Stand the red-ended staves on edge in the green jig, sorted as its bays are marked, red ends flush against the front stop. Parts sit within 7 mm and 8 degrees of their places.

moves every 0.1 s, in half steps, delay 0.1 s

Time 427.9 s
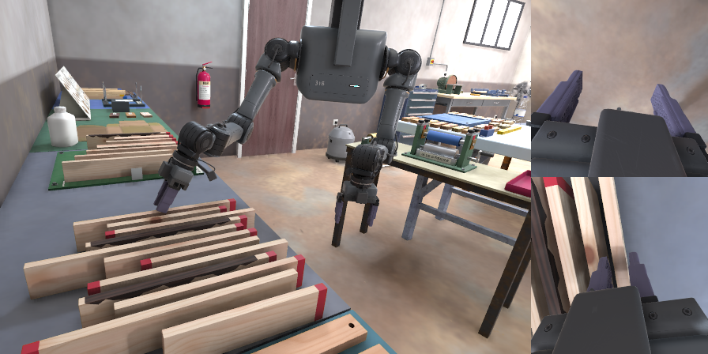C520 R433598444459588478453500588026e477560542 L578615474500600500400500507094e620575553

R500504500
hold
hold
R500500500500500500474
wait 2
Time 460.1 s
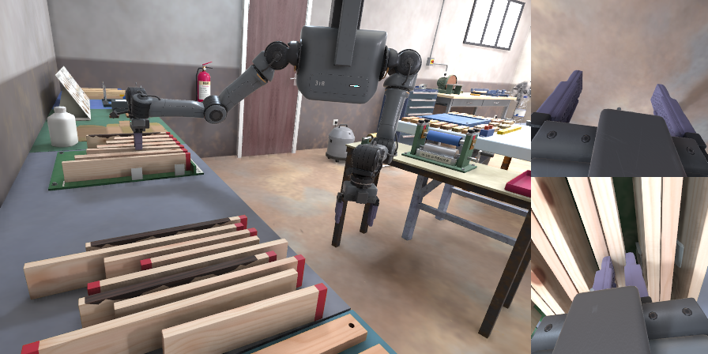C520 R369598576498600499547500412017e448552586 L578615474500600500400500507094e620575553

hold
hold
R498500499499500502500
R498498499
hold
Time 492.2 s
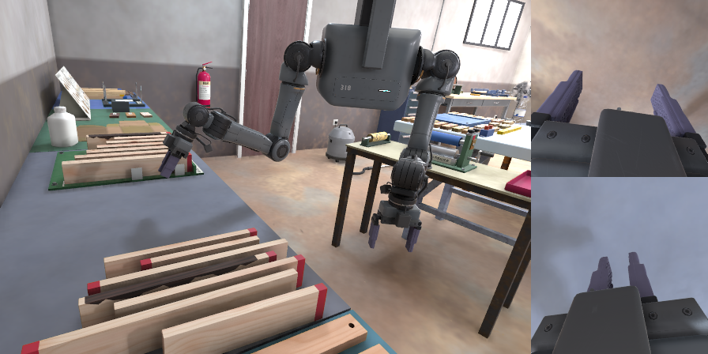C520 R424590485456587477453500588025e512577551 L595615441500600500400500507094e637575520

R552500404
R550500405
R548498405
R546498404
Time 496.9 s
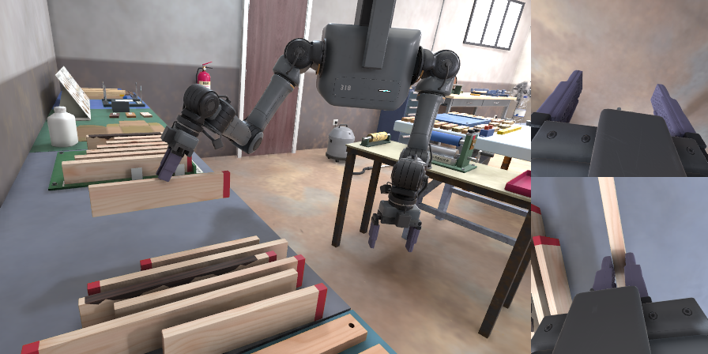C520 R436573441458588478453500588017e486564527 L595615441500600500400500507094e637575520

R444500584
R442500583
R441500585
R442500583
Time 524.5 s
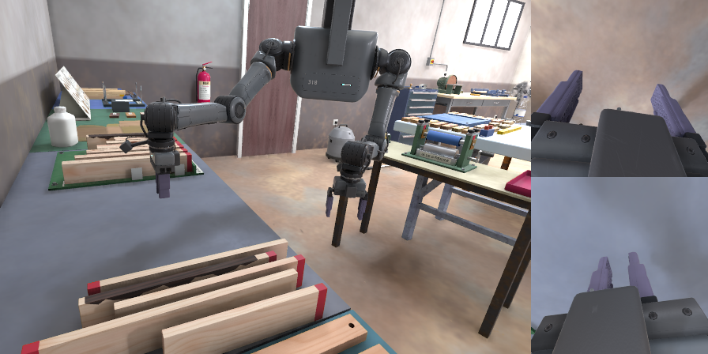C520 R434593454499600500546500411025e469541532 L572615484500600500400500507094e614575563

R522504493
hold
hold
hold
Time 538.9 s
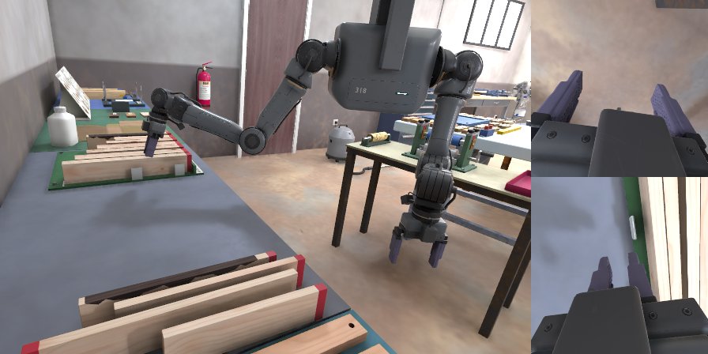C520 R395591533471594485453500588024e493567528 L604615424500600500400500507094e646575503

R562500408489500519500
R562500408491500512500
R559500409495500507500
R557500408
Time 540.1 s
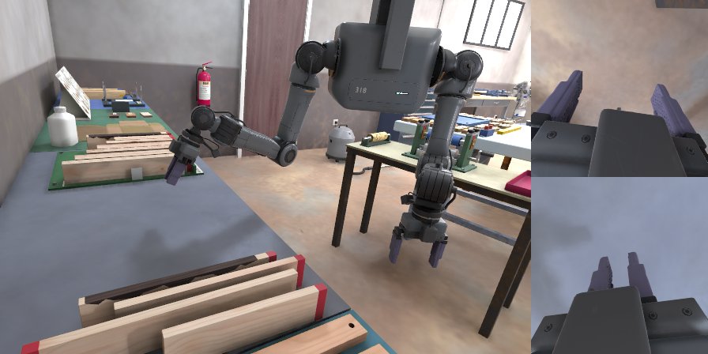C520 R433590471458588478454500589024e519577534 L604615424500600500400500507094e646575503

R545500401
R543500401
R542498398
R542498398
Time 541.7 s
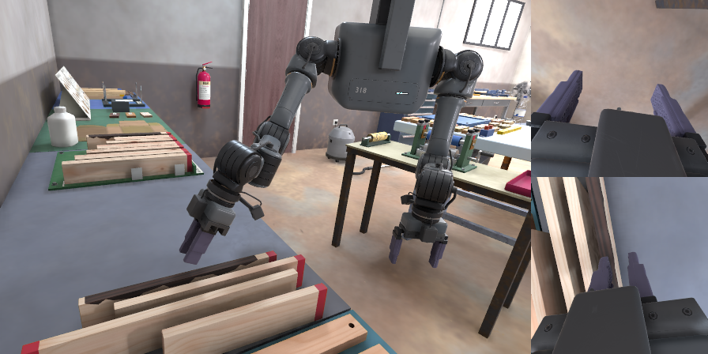C520 R466594383458588479454500589024e507555483 L604615424500600500400500507094e646575503

R499508480
hold
hold
hold
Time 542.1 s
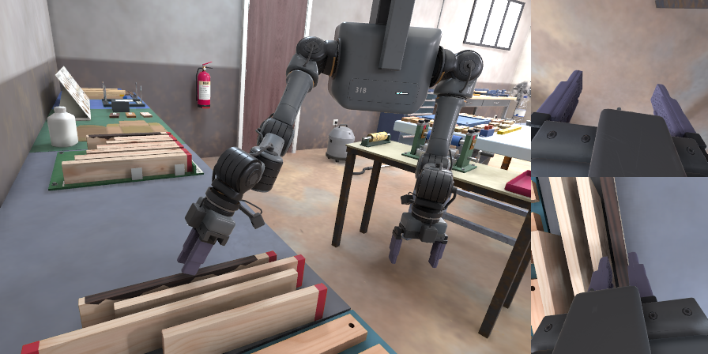C520 R466595379458588478453500588024e509551477 L604615424500600500400500507094e646575503

hold
R500508500
R499516502
R501520503
R500516500
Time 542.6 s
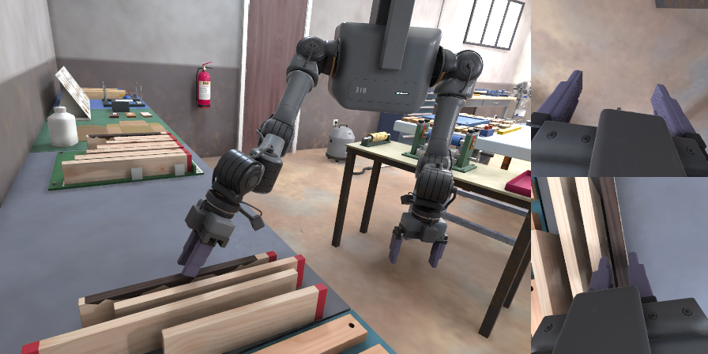C520 R466597379458588478453500588024e510552477 L604615424500600500400500507094e646575503

R500508500
R500502500
hold
hold
R500500500500498500476
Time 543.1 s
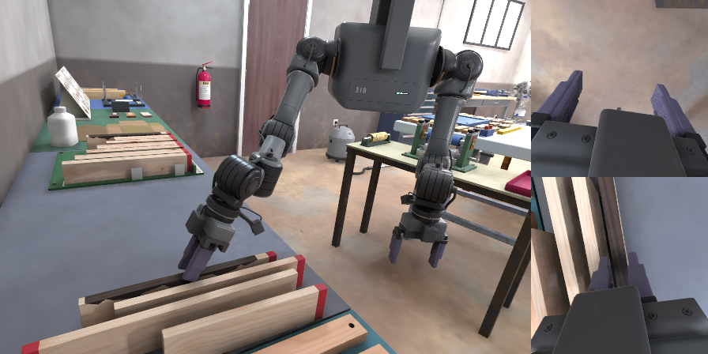C520 R466599379458588478453500588024e511552477 L604615424500600500400500507094e646575503

hold
R498500499500500500500
hold
hold
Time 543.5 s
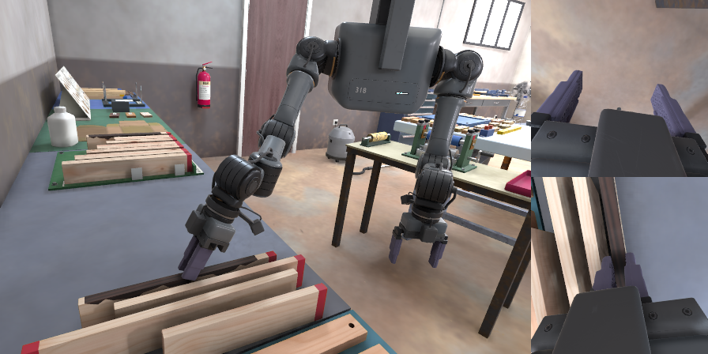C520 R466599379458588478453500588017e511552478 L604615424500600500400500507094e646575503

hold
R496486499
R489468500
R479442510
R471424526
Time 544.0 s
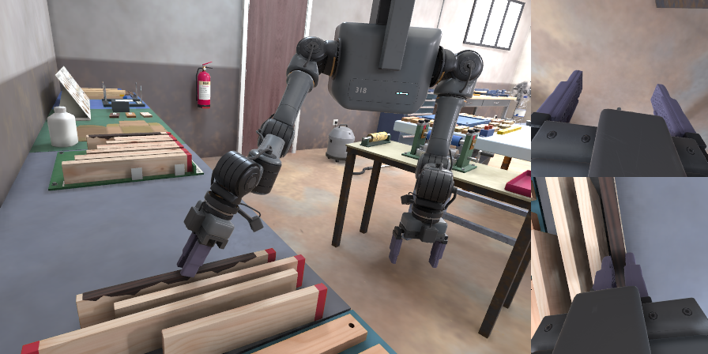C520 R465596379458588478453500588017e509551477 L604615424500600500400500507094e646575503

R463420544
R456426556
R449440569
R444456577
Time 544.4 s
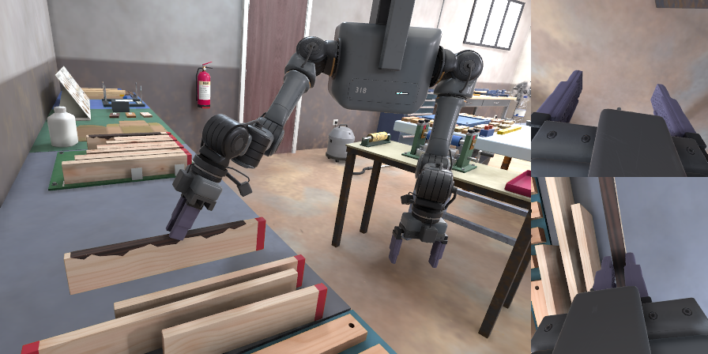C520 R458580388459588478453500588017e501552484 L604615424500600500400500507094e646575503

R440474582
R439488584
R439496586
R439500586
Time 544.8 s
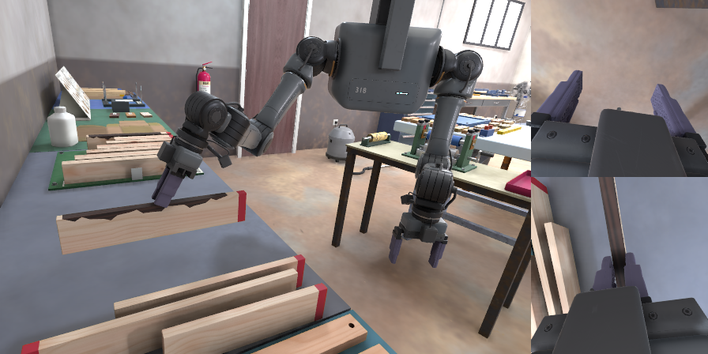C520 R445573406459588477453500588017e494557496 L604615424500600500400500507094e646575503

R437500585
R437500584
R437500584
R439500584
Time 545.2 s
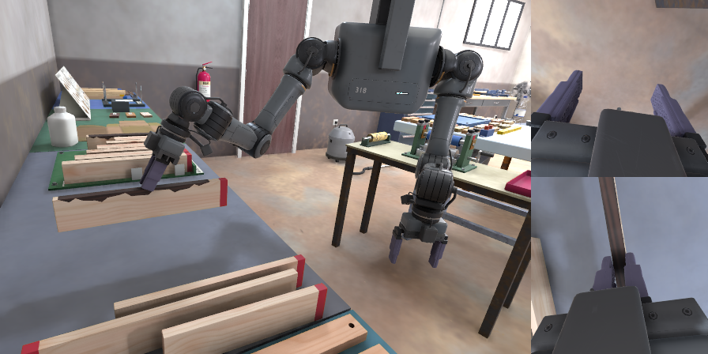C520 R431573424459588477453500588017e493562507 L604615424500600500400500507094e646575503

R441500585
R445498586
R448498590
R449500592
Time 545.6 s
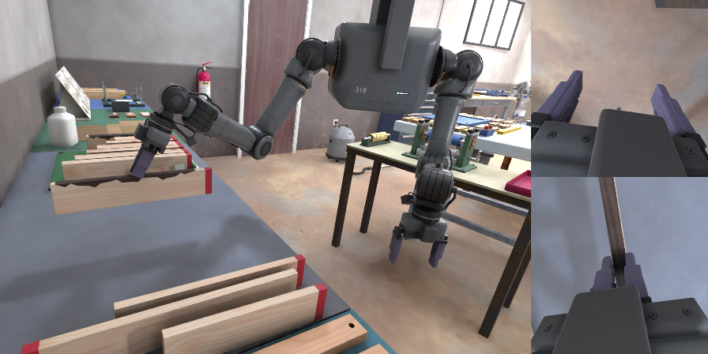C520 R418573443459588477453500588017e495565514 L604615424500600500400500507094e646575503

R452500591
R454500592
R454498592
R454498592
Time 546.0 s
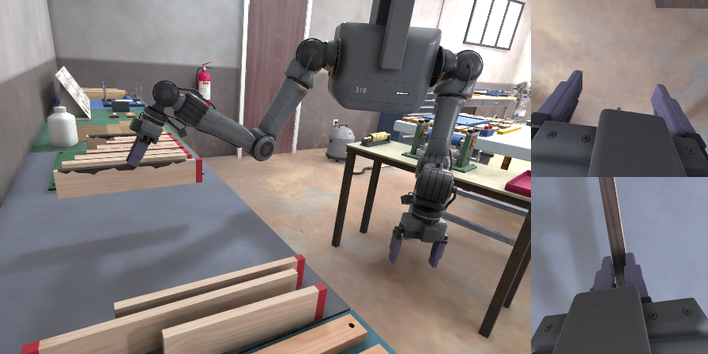C520 R408573464459588477453500588017e498568517 L604615424500600500400500507094e646575503

R454500592
R454500592
R455498594
R455498594
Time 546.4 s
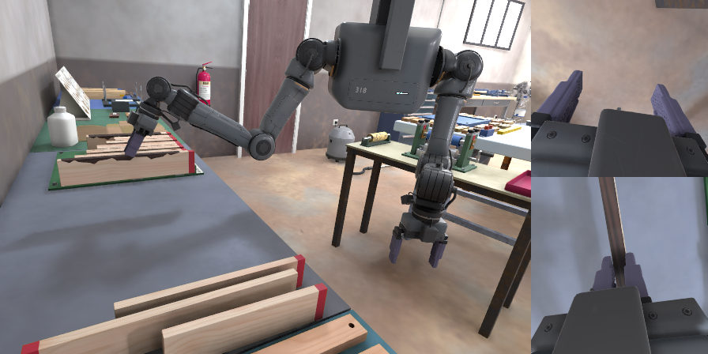C520 R397573484459588477452500588017e497567516 L604615424500600500400500507094e646575503

R457498593
R459498596
R460498596
R464498598
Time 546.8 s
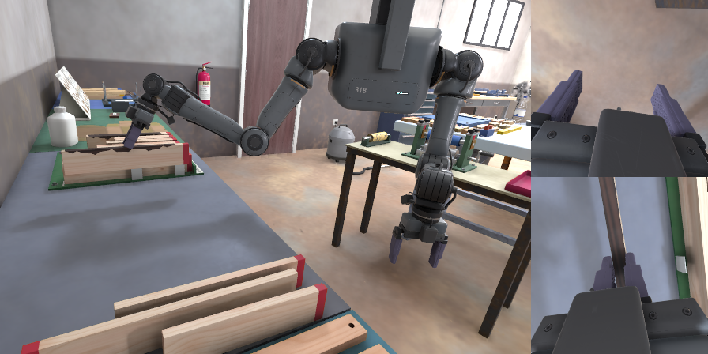C520 R388573505459588477453500588017e492564517 L604615424500600500400500507094e646575503

R464498598
R464500600
R464498600
R466498598
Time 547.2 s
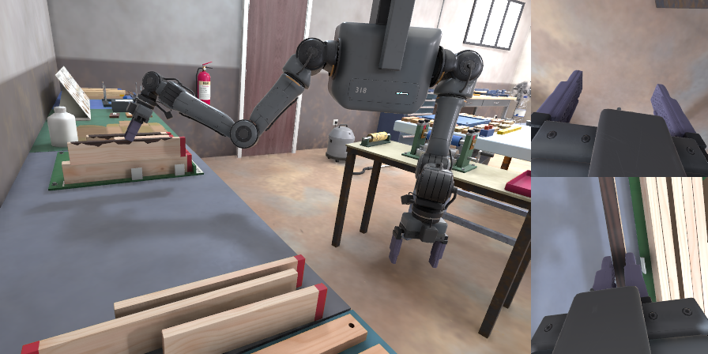C520 R380573527459588477453500588017e484559520 L604615424500600500400500507094e646575503

R466498598
R464498598
R464500598
R464504598
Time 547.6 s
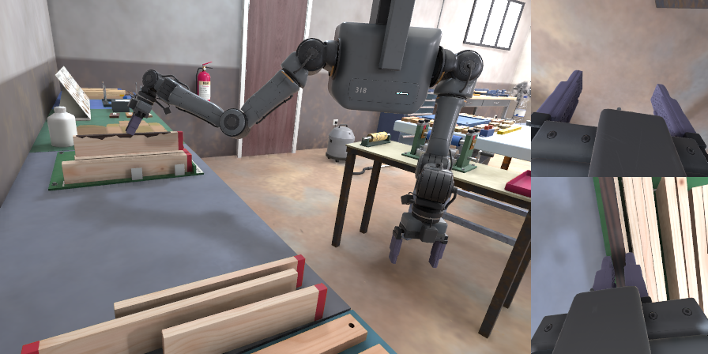C520 R372573549459588477452500588017e474552529 L604615424500600500400500507094e646575503

R469506591
R475508580
R484506560
R494504538
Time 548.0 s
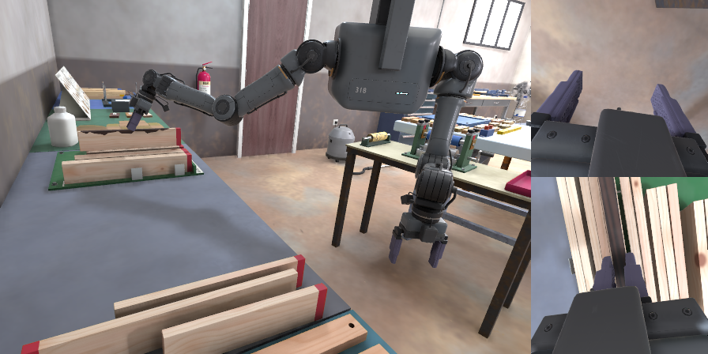C520 R365575569459588477452500588017e467543540 L604615424500600500400500507094e646575503

R500502517
R501500504
hold
hold
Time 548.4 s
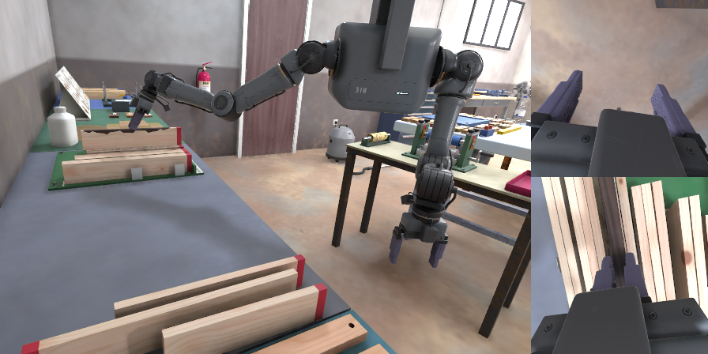C520 R364576574458588478453500588017e466541543 L604615424500600500400500507094e646575503

B497498500
B489493500
B478487500
B468480500
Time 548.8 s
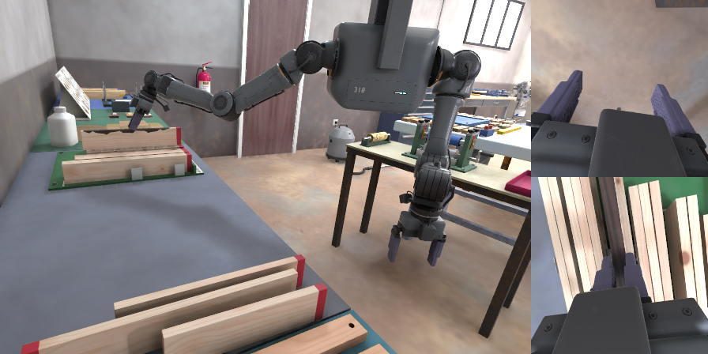C520 R363576576459588478453500588017e465541545 L602615427500600500400500507094e645575505

B459474500
B453470500
B449468500
B447467499
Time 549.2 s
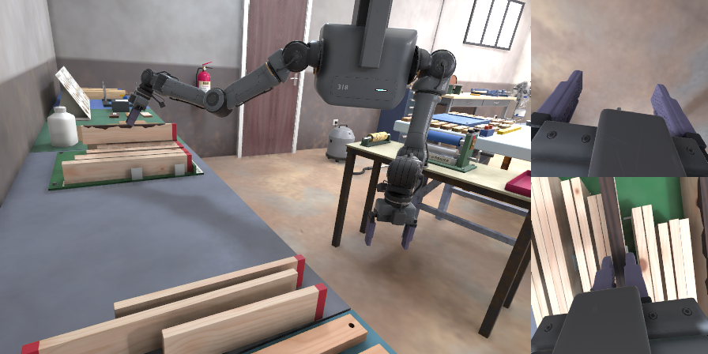C520 R352576596458588478453500588017e455541563 L592615447500600500400500507094e635575523

B449468499
B454471500
B460475500
B468481500
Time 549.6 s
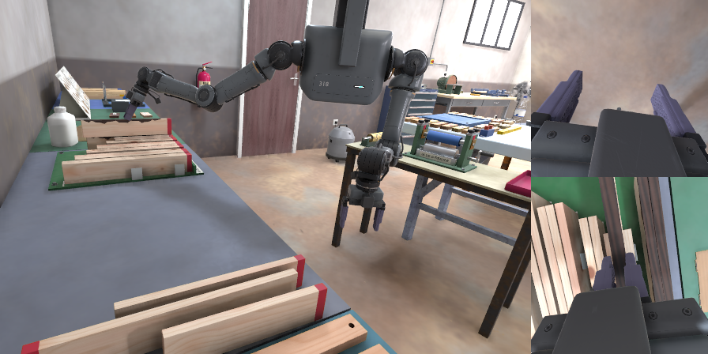C520 R340575620458588478453500588017e443541587 L579616470500600500400500507094e623575546

B479487500
B490494500
hold
hold
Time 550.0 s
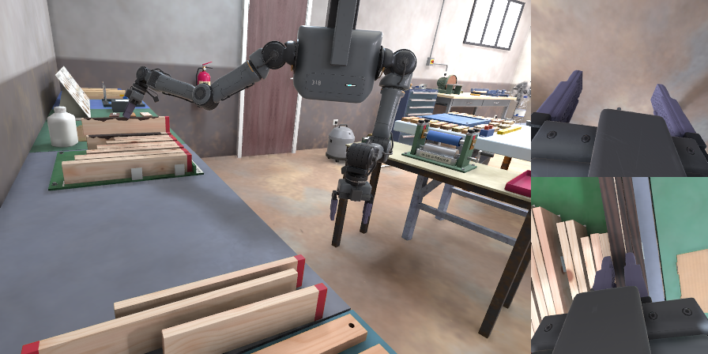C520 R336575628458588478453500588017e437541597 L575616478500600500400500507094e617575557

hold
hold
hold
hold
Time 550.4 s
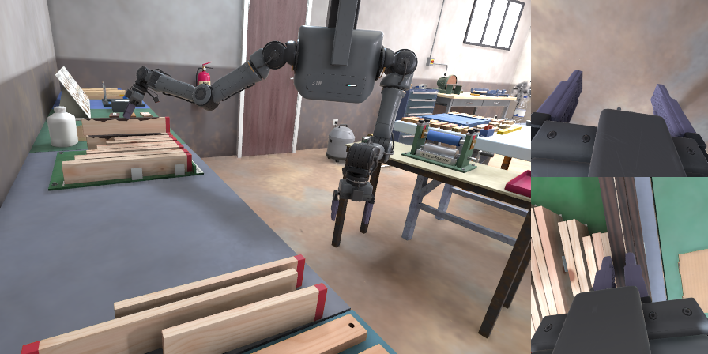C520 R336576628458588478453500588017e438541597 L575615478500600500400500507094e617575556

R501504496
R502506494
R502506494
R499504497
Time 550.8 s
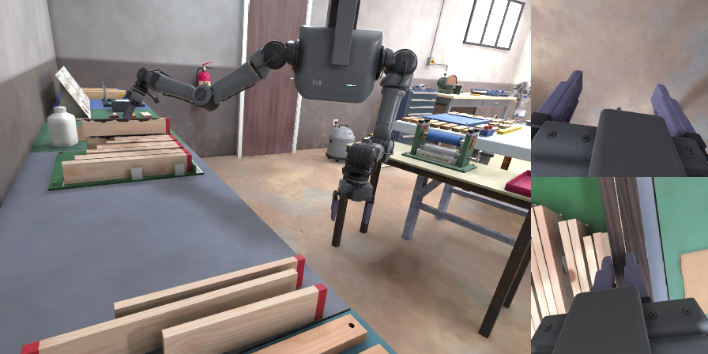C520 R336577627458588478453500588017e438542597 L575615478500600500400500507094e617575556

R498502499
hold
hold
hold
R502508501
